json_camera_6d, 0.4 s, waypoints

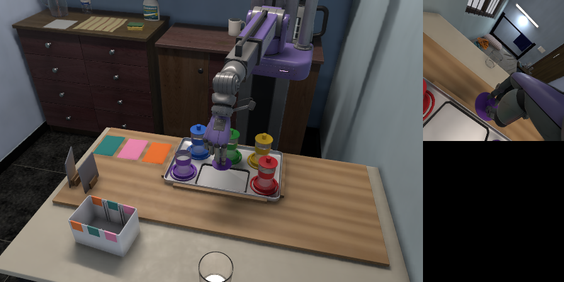R 31 56 1042, -2 80 60, -21 58 -79, 8, tips 14 36 121, 24 61 123, 6 57 122, -8 29 64, -17 31 56. Base. Camera 1662, 2 -80 -60
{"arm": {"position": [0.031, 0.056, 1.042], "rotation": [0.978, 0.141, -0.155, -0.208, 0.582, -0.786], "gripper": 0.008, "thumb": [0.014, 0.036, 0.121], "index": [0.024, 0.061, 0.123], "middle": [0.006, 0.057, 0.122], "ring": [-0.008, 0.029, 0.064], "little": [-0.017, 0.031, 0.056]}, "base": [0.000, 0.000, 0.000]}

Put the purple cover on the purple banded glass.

{"arm": {"position": [-0.051, 0.016, 1.080], "rotation": [0.960, 0.188, -0.206, -0.278, 0.570, -0.773], "gripper": 0.000, "thumb": [0.015, 0.045, 0.118], "index": [0.023, 0.056, 0.122], "middle": [0.006, 0.052, 0.121], "ring": [-0.008, 0.029, 0.062], "little": [-0.017, 0.031, 0.057]}, "base": [0.000, 0.000, 0.000]}
